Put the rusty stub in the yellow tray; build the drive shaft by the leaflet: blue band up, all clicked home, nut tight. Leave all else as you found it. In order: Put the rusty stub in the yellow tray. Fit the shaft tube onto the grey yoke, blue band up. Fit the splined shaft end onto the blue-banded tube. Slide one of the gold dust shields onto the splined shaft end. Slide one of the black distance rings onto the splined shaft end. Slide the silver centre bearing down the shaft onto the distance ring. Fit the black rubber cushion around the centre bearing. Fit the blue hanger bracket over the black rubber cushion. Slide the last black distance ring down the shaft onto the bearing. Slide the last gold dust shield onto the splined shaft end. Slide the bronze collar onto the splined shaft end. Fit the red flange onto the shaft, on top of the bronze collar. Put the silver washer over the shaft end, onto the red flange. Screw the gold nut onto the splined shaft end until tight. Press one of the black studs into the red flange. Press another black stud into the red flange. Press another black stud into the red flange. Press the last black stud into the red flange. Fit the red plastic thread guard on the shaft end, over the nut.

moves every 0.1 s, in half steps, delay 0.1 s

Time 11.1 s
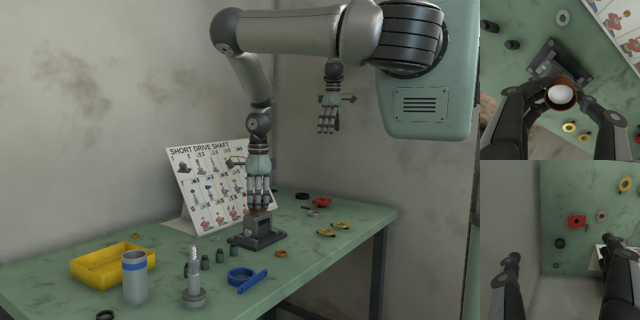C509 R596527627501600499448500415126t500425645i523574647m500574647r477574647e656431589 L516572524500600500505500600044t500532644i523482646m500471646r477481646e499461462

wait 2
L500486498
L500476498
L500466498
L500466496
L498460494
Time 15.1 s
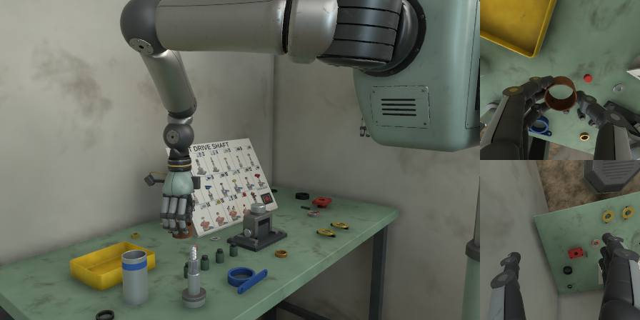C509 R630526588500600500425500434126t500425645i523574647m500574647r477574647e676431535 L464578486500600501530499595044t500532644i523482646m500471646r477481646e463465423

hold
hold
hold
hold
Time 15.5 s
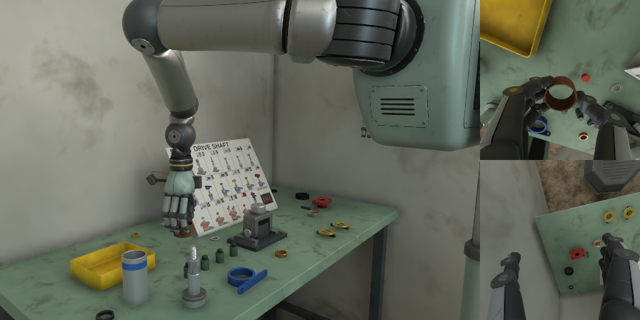C509 R631527590500600499425500434126t500425645i523574647m500574647r477574647e677431535 L465577487500600500530500595044t500532644i523482646m500471646r477481646e463465423

hold
hold
hold
hold
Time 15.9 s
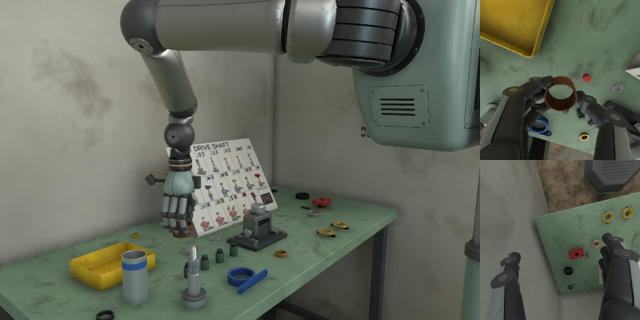C509 R630527589500600499425500434126t500425645i523574647m500574647r477574647e677431535 L464577486500600500530500595044t500532644i523482646m500471646r477481646e463465423

L485498489
L463500479
L436504467
L417506458e487518463
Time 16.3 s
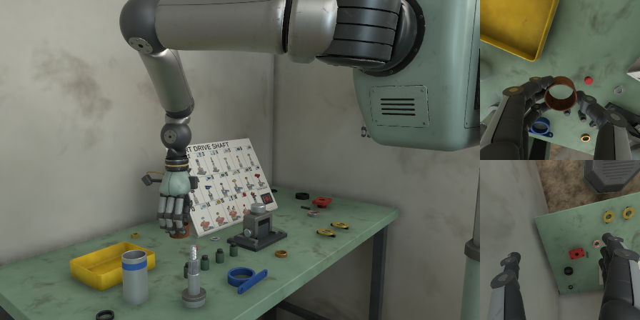C509 R630527589500600499425500434126t500425645i523574647m500574647r477574647e677431535 L461577485500600500530500595044t500532644i523482646m500471646r477481646e462465421

L405506453e490522467
L403506451e492516473
L405502455e495522480
L413504456
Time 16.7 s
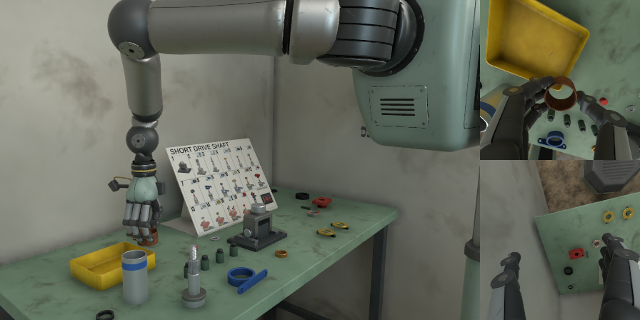C509 R630527589500600499425500434126t500425645i523574647m500574647r477574647e677431535 L438579474500600500530500595044t500532644i523482646m500471646r477481646e460469412

L434504465
L456502477
L479498488
hold
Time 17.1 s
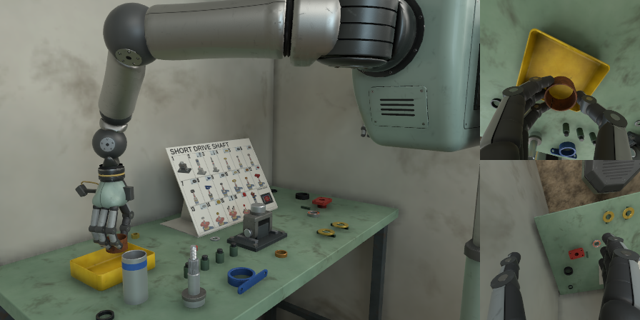C509 R630527589500600499425500434126t500425645i523574647m500574647r477574647e677431535 L426580468500600500530500595044t500532644i523482646m500471646r477481646e459471411

hold
hold
L502512496
L500524496
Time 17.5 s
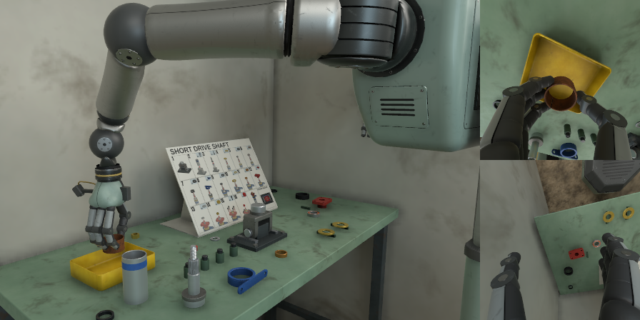C509 R630527589500600499425500434126t500425645i523574647m500574647r477574647e677431535 L425580468500600500530500595044t500532644i523482646m500471646r477481646e459471412

L500536496
L500540498
L502540496
L502536498
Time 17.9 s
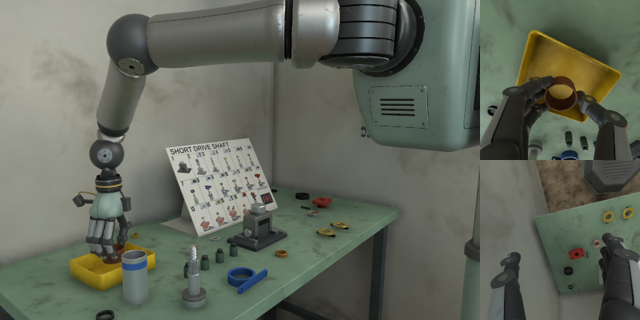C509 R630527589500600499425500434126t500425645i523574647m500574647r477574647e677431535 L425587468500600500530500595044t500532644i523482646m500471646r477481646e460475413

L502526498
L502516498
L500506498
hold
